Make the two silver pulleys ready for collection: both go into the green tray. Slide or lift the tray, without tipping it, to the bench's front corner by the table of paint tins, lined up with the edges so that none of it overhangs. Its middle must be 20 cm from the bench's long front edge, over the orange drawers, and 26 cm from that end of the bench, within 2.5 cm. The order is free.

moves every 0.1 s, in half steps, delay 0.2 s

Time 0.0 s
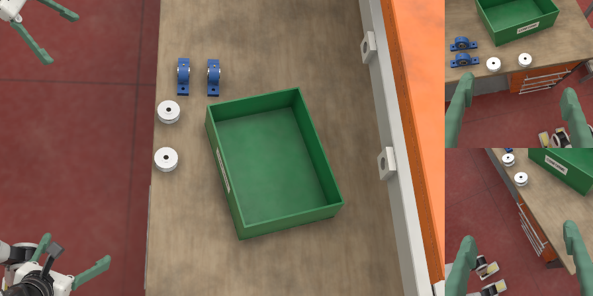C564 R443792327525573564594498466124e431761211 L423777454565573479467502406124e314758499

hold
L512510501496498501500
L532526503487492503497
L555544503480488505500
L568560500478486506500
L573570491477486508500
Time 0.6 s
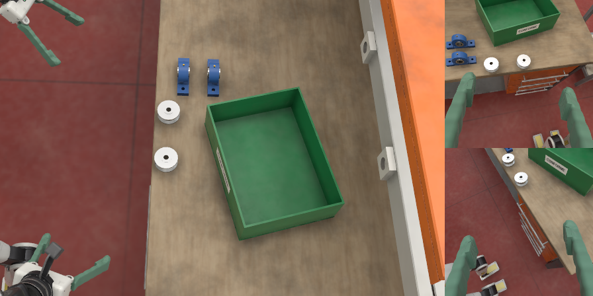C564 R443792327525573564594498466124e431761211 L428781454565573476470495405121e317759501

L571572484478484511497
L566574477484484512500
L562576469487486511500
L559580464491488512500
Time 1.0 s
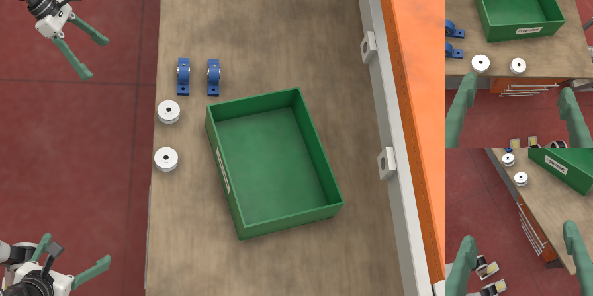C564 R443792327525573564594498466124e431761211 L443796452561573471482477404118e332763507

L554580461494488513496
L549580457497488512500
L543578456499490510500e628574493
L538578452503492511500e623558482
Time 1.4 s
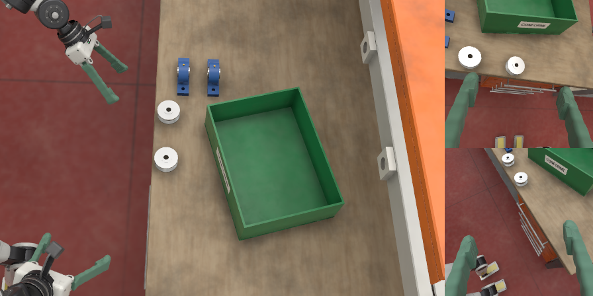C564 R443792327525573564594498466124e431761211 L456814443556577471493469405114e357773511

L534578449508492510500e619538472
L530576452512492508496e608520469
L526566459513494506500e589500468
L520562464514496504500e577490469
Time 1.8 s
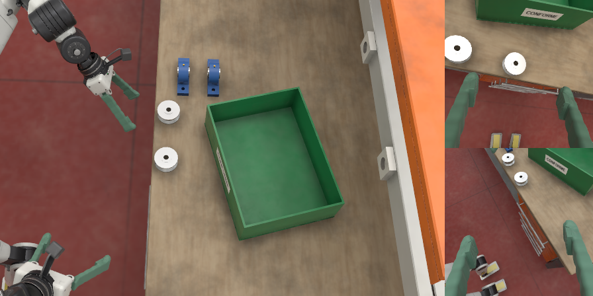C564 R443792327525573564594498466124e431762211 L464831433551582477501472404112e383786508

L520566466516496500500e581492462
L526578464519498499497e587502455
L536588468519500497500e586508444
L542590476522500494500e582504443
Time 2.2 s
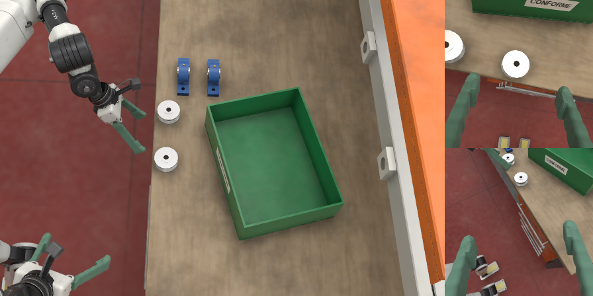C564 R443792327525573564594498466124e431761211 L469846425551585488505483402108e402785500

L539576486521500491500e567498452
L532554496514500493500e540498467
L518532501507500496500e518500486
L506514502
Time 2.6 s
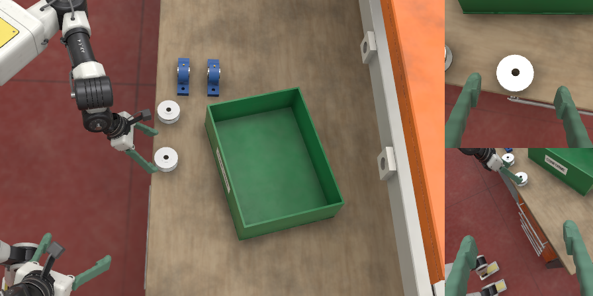C564 R443792327524573564594498466124e431761211 L478864420554584501504498400107e419786489

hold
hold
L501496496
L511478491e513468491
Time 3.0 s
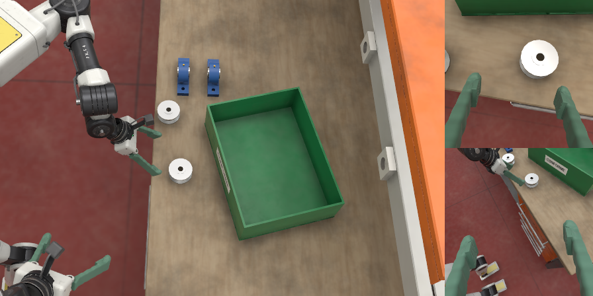C564 R443792327525573564594498466124e431761211 L479866420555583503504500400107e422786487

L524464482e524442480
L539480471e534446466
L551510466500500500496e539466457
L548540476e530502467
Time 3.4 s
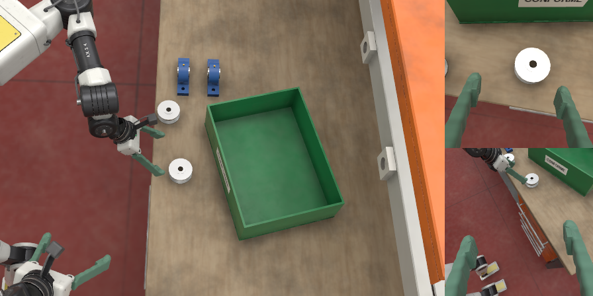C564 R443791327525573564594498466124e431761211 L483862417556583502504500400107e424779484

L540558490500502500493e515530483
L534560499e507534496
L527552501e503536497
L521538499e501530498
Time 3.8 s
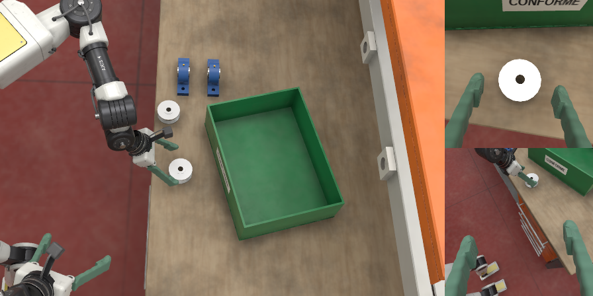C564 R443792327525573564594498466124e431761211 L493871413555584503504501400100e431778477

L518526501498500499460e499520498
L508518500498500499460e500508500
L502508501498500499460e498506501
L500500500501500498471
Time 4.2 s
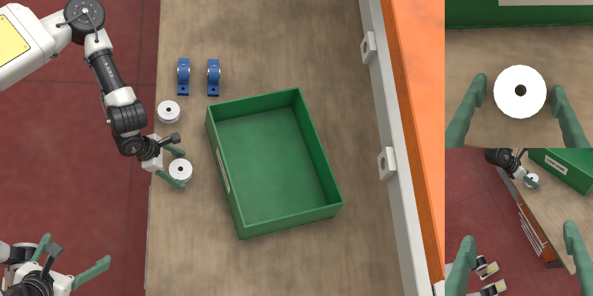C564 R443792327525573564594498466124e431761211 L498879413555584502504500400086e432784476

hold
L498498499500500500500
hold
hold
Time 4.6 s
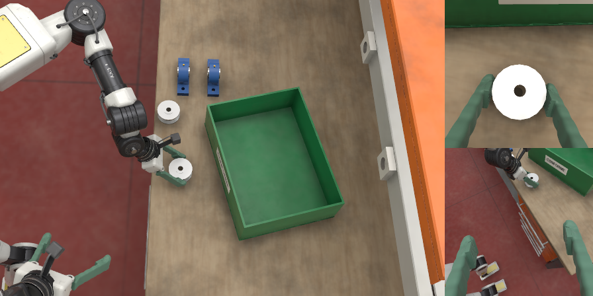C564 R443792327525573564594498466124e431761211 L498879413555583502504500400070e432785476

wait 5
L500468500
L502438501
L504414501
L507400504e497438497
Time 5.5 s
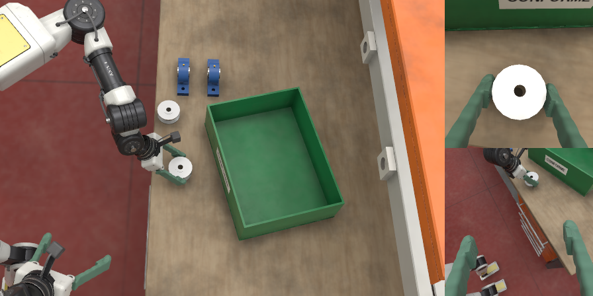C564 R443792327524573564594498466124e431761211 L498875413555583502504500400070e432783476

L515394506500498500500e495434495
L524400511500496500500e495442496
L546416523500494500500e497456497
L568434533
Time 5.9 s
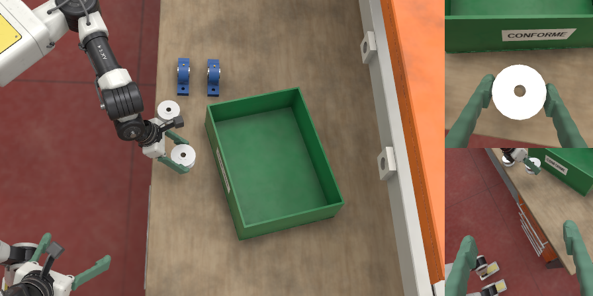C564 R443792327525573564594498466124e431761211 L500854414555583502505500400070e430771477

L581456537500496500500
L590474541
L592488544501498498500
L592496544501496496500e520502481
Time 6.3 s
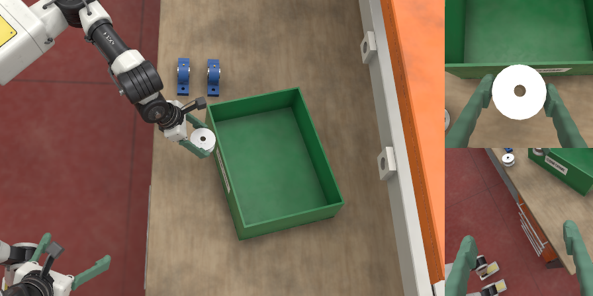C564 R443792327525573564594498466124e431761211 L515842421554584504508500400070e430765476

L592498544501496496500e524500471
L594498544501496498500
L594498544
L592498544501498496500e536500445
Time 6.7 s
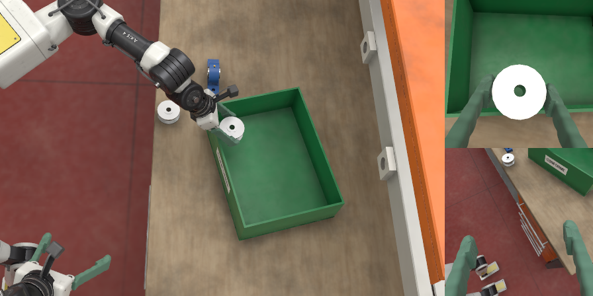C564 R443792327525573564594498466124e431761211 L536841431554584505510500401070e435765470

L581508538501496496500e535500441
L572514534e535504431
L555526527502498499500e531514438
L535530516e519516462
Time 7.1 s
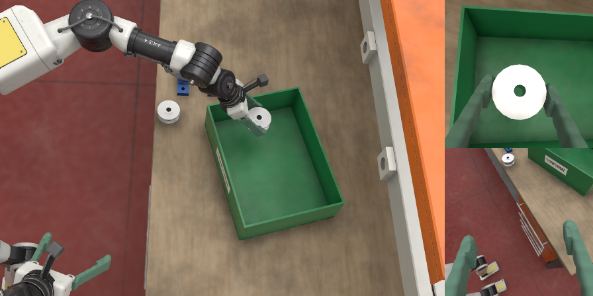C564 R443792327524573563594498466124e431761211 L555843440554584506512499401070e442766458

L511538507e510526486
Le500506500
L496504501
hold
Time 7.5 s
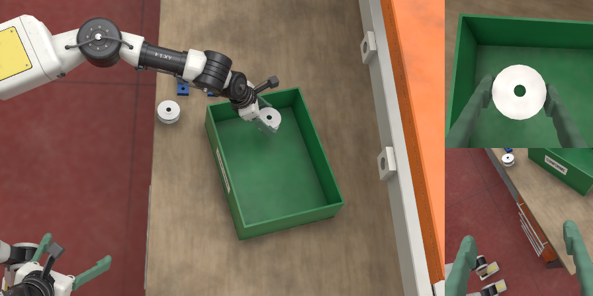C564 R444792327525573564594498466124e431761211 L562848443555584507513500401070e447770448

hold
hold
hold
L499500502
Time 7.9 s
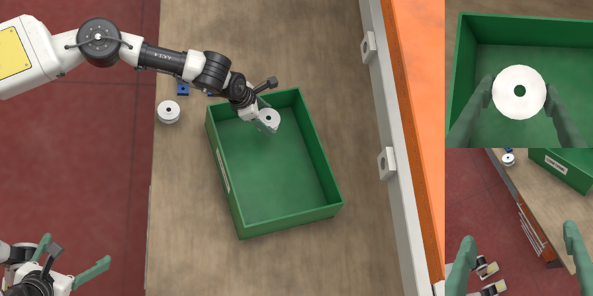C564 R443792327525573564594498466124e431761211 L561849443555583507513500401070e447770449

hold
hold
hold
hold
L498524499
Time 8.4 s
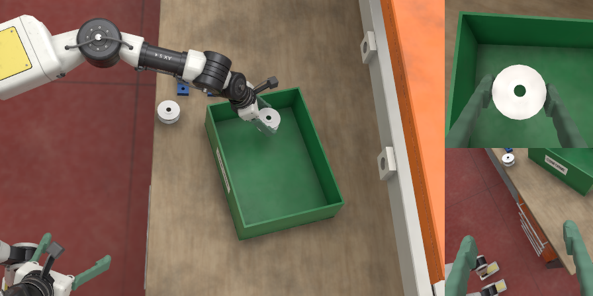C564 R443792327525573564594498466124e431761211 L561849443555584507513500401070e447771448

L498554499
L500580500
L502586501
L500580500
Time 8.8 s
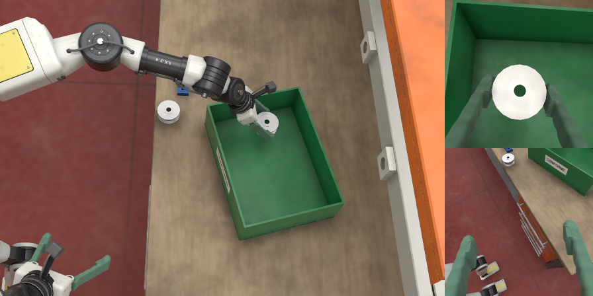C564 R443792327525573564594498466124e431761211 L561857443554584507513500401070e447774448

L499562498
L498546499
L498532499
L498518499
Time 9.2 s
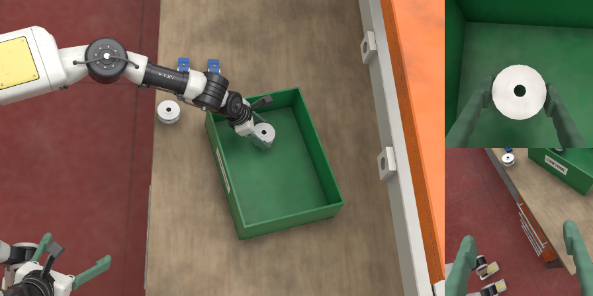C564 R443792327525573564594498466124e431761211 L562874443554584507513500401070e448785446

L501508498500500500522
L500502500
hold
hold
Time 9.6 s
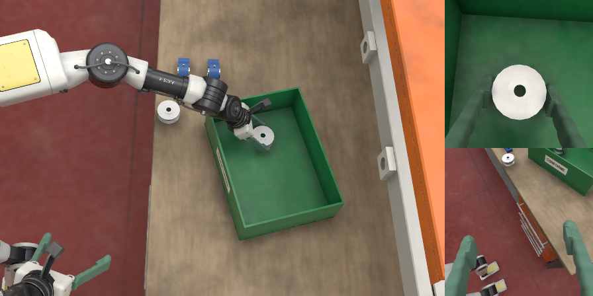C564 R443792327525573564594498466124e431761211 L562878443555583507513500401070e448789444

hold
L500502500
hold
hold
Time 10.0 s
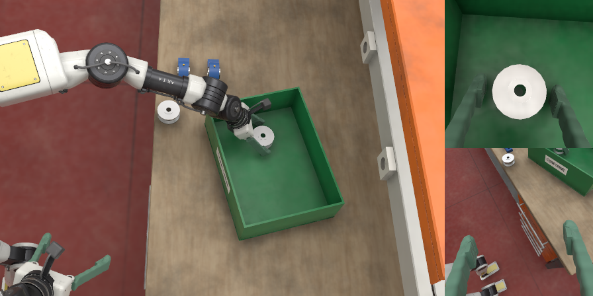C564 R443792327525573564594498466124e431761211 L561878443555583507513500401092e448789444

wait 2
L500476500
L500448500
L500424500
L498414501
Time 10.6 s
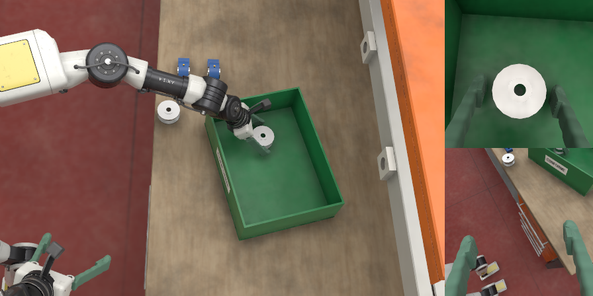C564 R443792327524573564594498466124e431761211 L561876443555584507513500401092e448787445

L498408506
L495412511500498500490
L487426534501494498500e480448534
L478444558501490496478
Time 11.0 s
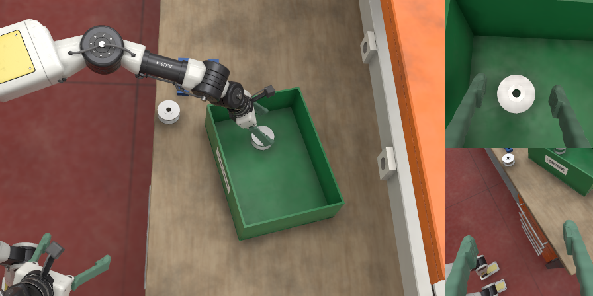C564 R443792327525573564594498466124e431761211 L561858443555583507513500401092e447776449

L469470575502486494500
L469492577500484494488
L474506564500488494500
L484504543501492496500
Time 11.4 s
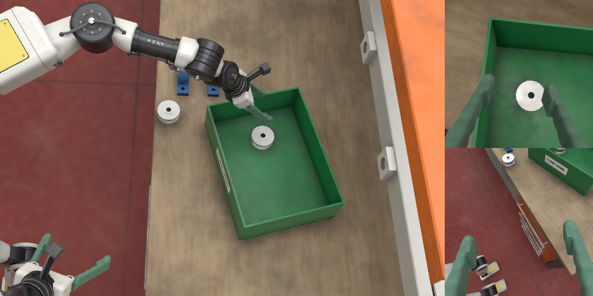C564 R443792327525573564594498466124e431761211 L557845454557581512520500402070e441768460

L490502520
hold
L500500500
hold
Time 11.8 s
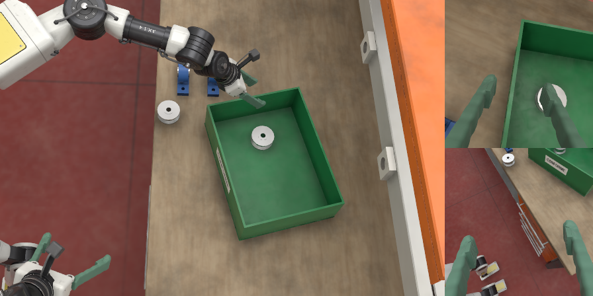C564 R443792327525573564594498466124e431761211 L553846464558580516526500404065e437768468

L499506502500500500488
L498524508
L501544513500500500478
L517556515
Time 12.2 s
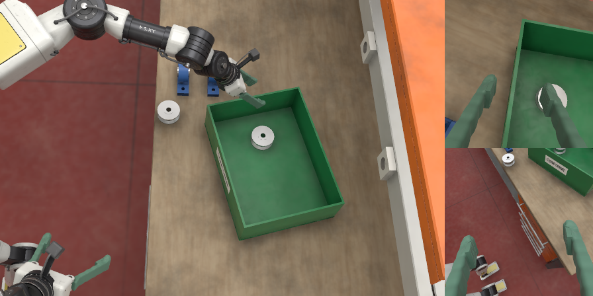C564 R443792327525573564594498466124e431761211 L553846465558580516526500404065e437768468

L534558513500500500489
L537550510
L531538506
L517520505
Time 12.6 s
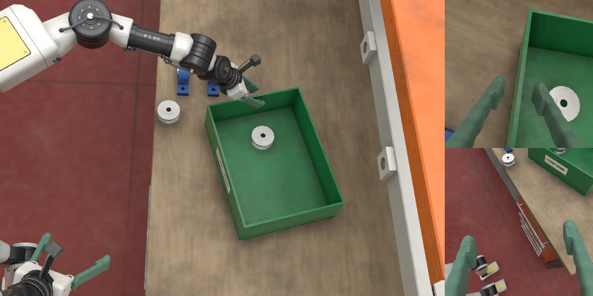C564 R443792327525573564594498466124e431761211 L556857468558580516527500404037e440776464

L506506502
L500500500501500498500
L500500500501500498464
L500500500
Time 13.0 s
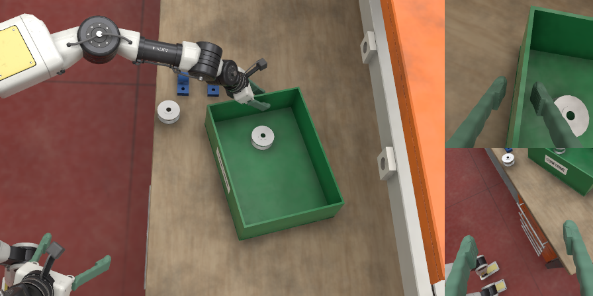C564 R443792327525573564594498466124e431761211 L560863469558580516527500404036e443781458

L501502498
hold
hold
hold
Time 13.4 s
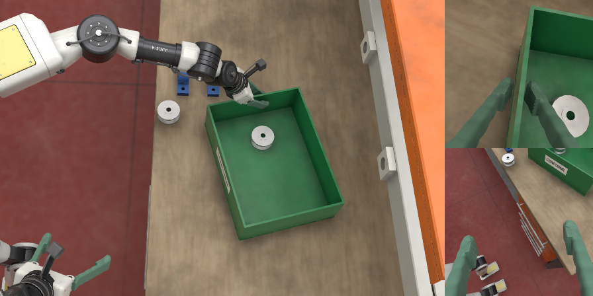C564 R443792327525573564594498466124e431761211 L560863468559579516527500404012e443781459

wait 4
L501498498
hold
hold
L494498484500502500500
L488498468500504500500
L485498457500506500500
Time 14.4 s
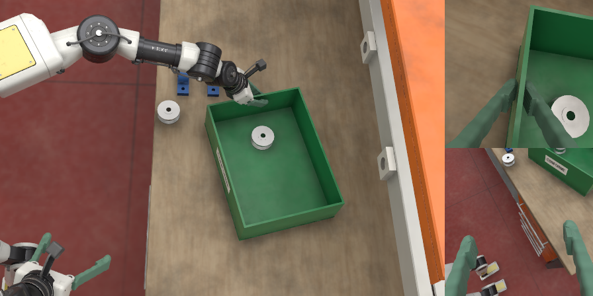C564 R443792327525573564594498466124e431761211 L560863468559579516527500404005e443781459

L482498454499508502500
L479498447499510502500e493480511
L476498442501510502500e494484509
L474498437501510502500e494490509
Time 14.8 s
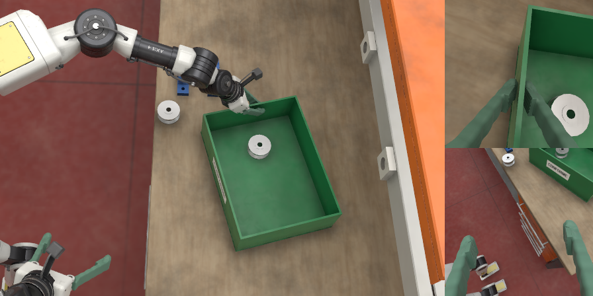C564 R443792327524573564594498466124e431761211 L557863459560579514523499403005e441779462

L475498433501512502500e497488503
L475498433501512502500
L473498431499512502500
L473498431499512502500
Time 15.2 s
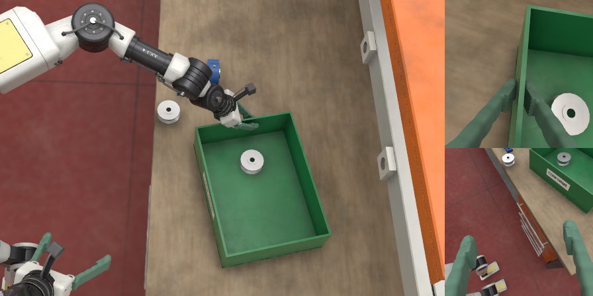C564 R443792327524573564594498466124e431761211 L552863445560579510517500402006e440776464

L473498431501512502500
L473498431501512502500
L475498431501512502500
L476498435501512502500
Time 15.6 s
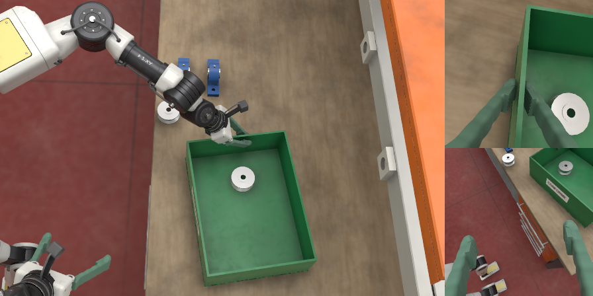C564 R443792327524573564594498466124e431761211 L546863430561579506511500401006e440775464

L475498439501512502500e505486489
L478498444499510502500
L479498447499510502500
L482498454502508501500
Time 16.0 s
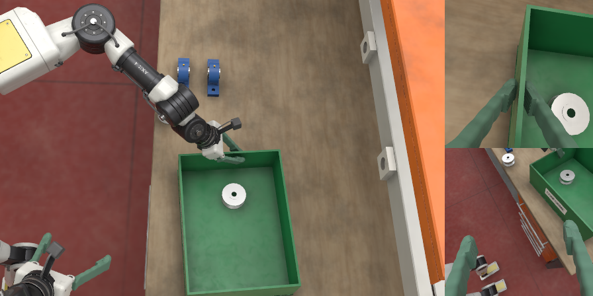C564 R443792327524573564594498466124e431761211 L541863417561579502504500400006e441774462

L485498463502506501500
L491498479
hold
hold
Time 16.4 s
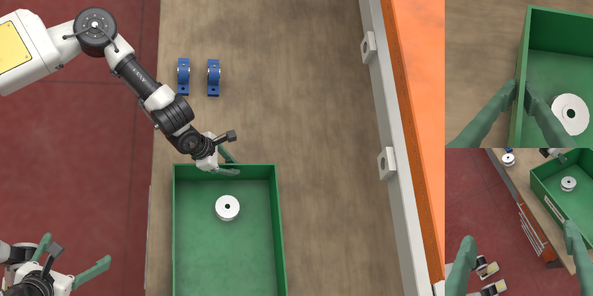C564 R443792327524573564594498466124e431761211 L537863408561579500500500400005e443774459

L498498499502502501530
L498496499
hold
hold
L499502502500502500500
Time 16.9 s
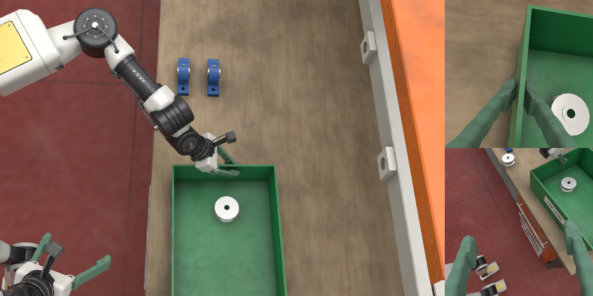C564 R443792327525573564594498466124e431761211 L537863407561579500500500400007e443774458

hold
hold
L500500500
hold
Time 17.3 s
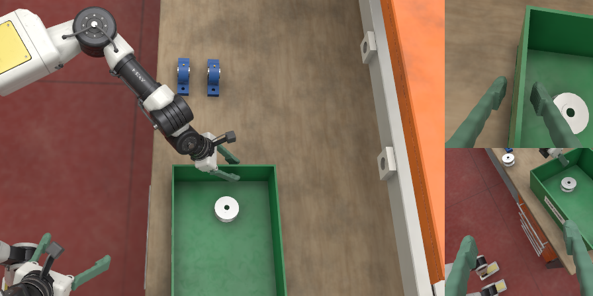C564 R443792327525573564594498466124e431761211 L537863407561579499499500400036e443774459

hold
L499472502
L497442503500500500503
L484420512
L467418524499496502514e476448529
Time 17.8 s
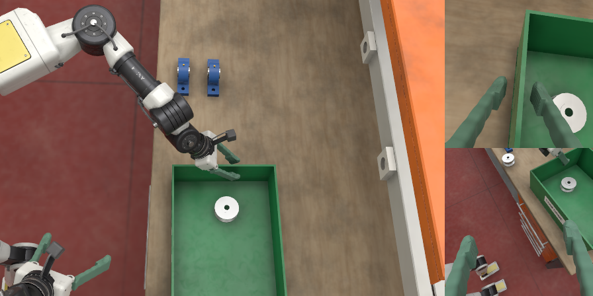C564 R443792327524573564594498466124e431761211 L537859408561579499499500400036e442772459

L447438542499490502500e469454539
L429468557501486504515
L420494565501484504500
L420506565499484504513
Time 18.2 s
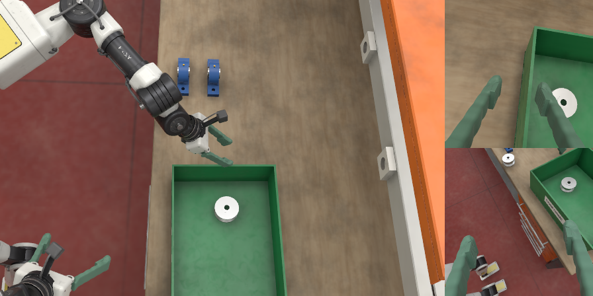C564 R443792327525573564594498466124e431761211 L528844414560580502503500400053e437763466

L418514565499486504500
L418514565501488504511e452504553
L418518565501488504500e449500550
L420522565499488502510
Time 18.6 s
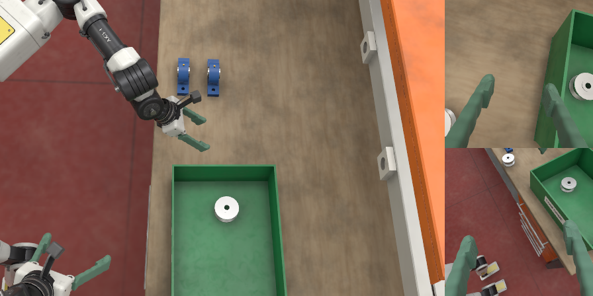C564 R443792327524573564594498466124e431762211 L510845429558581508514499401074e427762479

L420524565499488502500
L421526563501488504509
L421526563501488504500
L425532563499488504509
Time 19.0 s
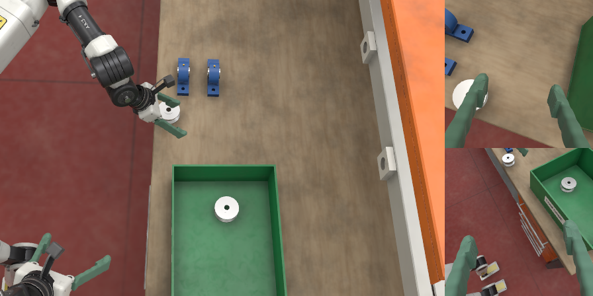C564 R443792327525573564594498466124e431761211 L492849443557581513523499403091e414764491

L446546562499490502500
L470562556501490502503e463528521
L496560538501492502500
L516544519
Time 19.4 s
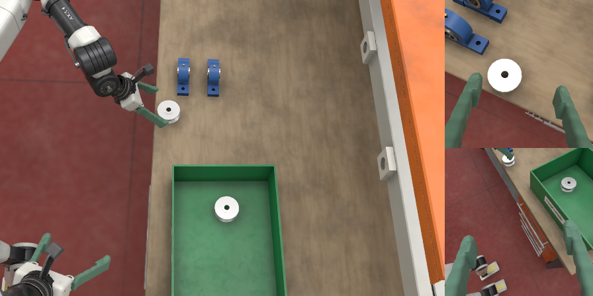C564 R443792327525573564594498466124e431761211 L479858457554583517531500405106e400771501

L514524508
hold
hold
hold
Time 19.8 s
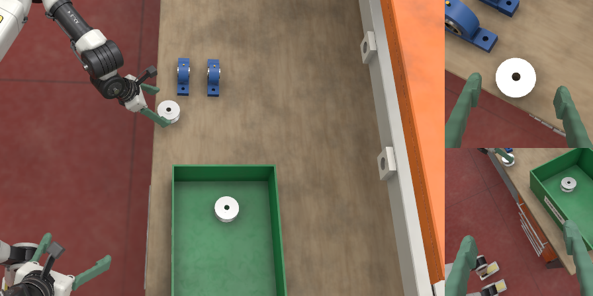C564 R443792327524573564594498466124e431761211 L480866461553583519533500406106e399775502

L509520506500500500497
L517542515500500500494
L522548516
L524542513
